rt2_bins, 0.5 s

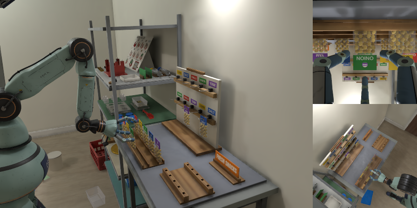R 513 38 110, 93 -1 -37, 20 86 47, 89, tips 0 -49 147, 42 25 147, -51 30 147. Base. Camera 224 -1073 636, 35 88 -31, 93 -38 -4

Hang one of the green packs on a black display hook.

0 130 128 119 128 128 128 101 128 133 128 125 126 128 128 128 128 128 128 128
